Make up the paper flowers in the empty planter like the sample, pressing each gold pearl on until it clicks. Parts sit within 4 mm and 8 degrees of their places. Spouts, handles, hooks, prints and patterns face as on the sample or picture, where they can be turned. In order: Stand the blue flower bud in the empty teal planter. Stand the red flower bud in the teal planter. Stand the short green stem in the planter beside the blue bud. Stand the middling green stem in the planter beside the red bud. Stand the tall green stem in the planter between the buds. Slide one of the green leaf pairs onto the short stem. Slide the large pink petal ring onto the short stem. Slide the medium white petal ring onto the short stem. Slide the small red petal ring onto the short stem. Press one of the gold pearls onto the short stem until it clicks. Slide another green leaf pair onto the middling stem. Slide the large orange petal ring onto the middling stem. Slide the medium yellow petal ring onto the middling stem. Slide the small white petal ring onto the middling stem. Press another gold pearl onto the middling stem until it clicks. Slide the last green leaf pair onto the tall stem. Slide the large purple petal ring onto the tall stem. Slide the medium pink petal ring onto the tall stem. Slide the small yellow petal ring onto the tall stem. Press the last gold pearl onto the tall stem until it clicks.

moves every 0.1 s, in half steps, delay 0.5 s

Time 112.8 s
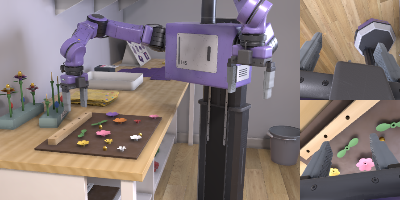C515 R434600582499600500561500579066e440526664 L567562493500600500425500567094e570478572

R552526473498480498500
R527514485
R512506495
R502500500500500500500
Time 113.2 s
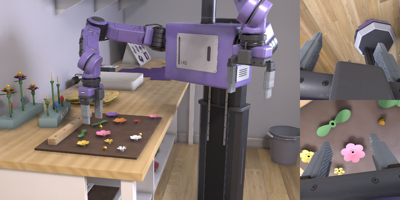C515 R449608574500600501544500590066e441528655 L567562493500600500425500567094e570478572

hold
hold
R498514500
R498528502
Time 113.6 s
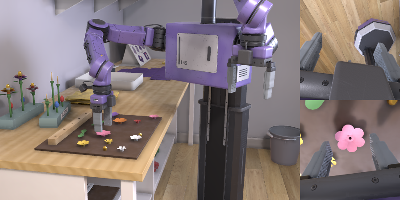C515 R457612569500600500533500594066e443530648 L567562493500600500425500567094e570478572

R498536502
R498532502
R500520500
R500508500500500500485
R500500500
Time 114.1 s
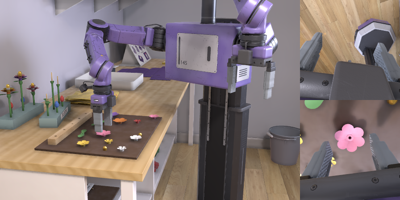C515 R457613569500600500533500594066e443531647 L567562493500600500425500567094e570478572

R500496500
hold
hold
hold
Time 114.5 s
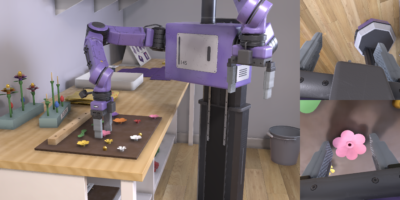C515 R457619570500600500533500594066e443533647 L567562493500600500425500567094e570478572

hold
R500484500
R496466502500498500496
R483442512500494500500
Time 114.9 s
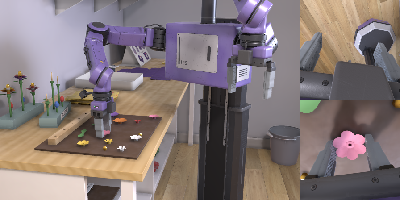C515 R457618569500600500533500594051e443533647 L567562493500600500425500567094e570478572

R466430523500488500500
R441430538500480500500
R424440550500472500500
R411448557500468500500
R410452561500468500500
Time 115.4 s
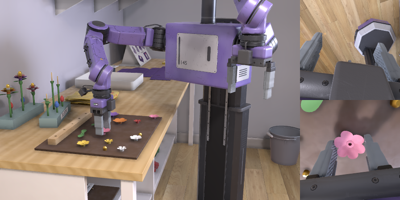C515 R457615570500600500533500595047e443532647 L567562493500600500425500567094e570478572

R409452559500468500500
R409452559502468500500
R409452559502468500500
R407452559500468502500
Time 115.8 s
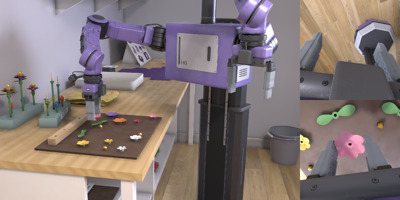C515 R446603577500600500520500598047e442526656 L567562493500600500425500567094e570478572

R409452559500468502500
R409452559500468502500
R409462559502470500500
R413474557502470500500
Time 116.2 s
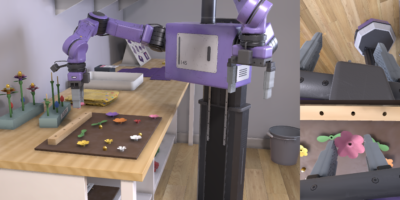C515 R430594587500600500500500600047e441523668 L567562493500600500425500567094e570478572

R428488545502476500500
R449496533500482502500
R473500517500490502500
R489500507
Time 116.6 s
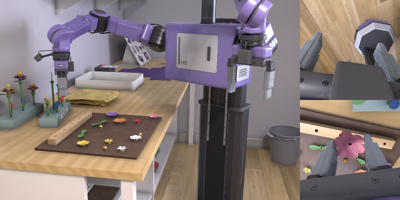C515 R412585600500600499478501598047e441520678 L567562493500600500425500567094e570478572

hold
hold
hold
R488506501
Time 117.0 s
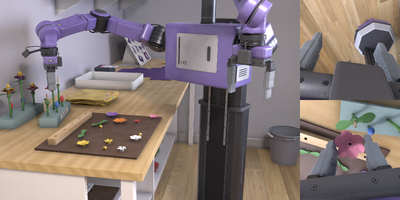C515 R402583606500600500467500594047e441520680 L567562493500600500425500567094e570478572

R478508502
R472510503
R476510502
R486510501
R496512500
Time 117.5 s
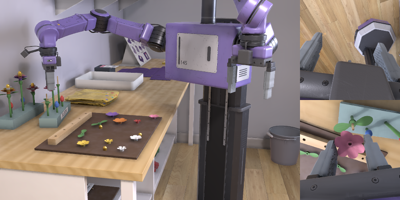C515 R401583607500600500466500594047e441520680 L567562493500600500425500567094e570478572

R502512500
R504512500
hold
hold
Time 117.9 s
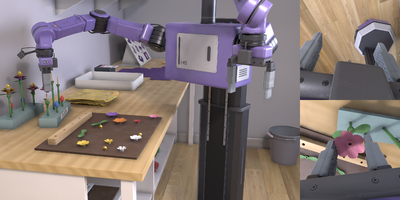C515 R396585607500600500466500594047e441521678 L567562493500600500425500567094e570478572

hold
R500514502500500500504
R500528502
R498536500
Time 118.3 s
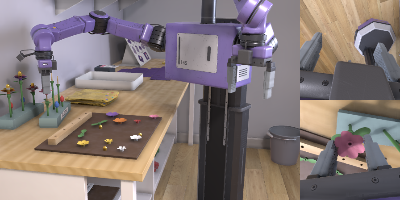C515 R396587607500600500466500594047e441522678 L567562493500600500425500567094e570478572

R498530500
R498518500
R500508500500500500510
hold
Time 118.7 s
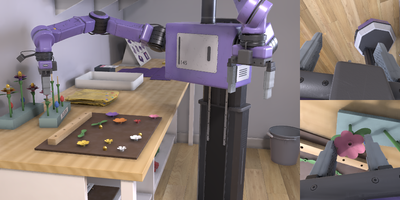C515 R397590607500600500466500594051e440523678 L567562493500600500425500567094e570478572

hold
hold
hold
R500482500
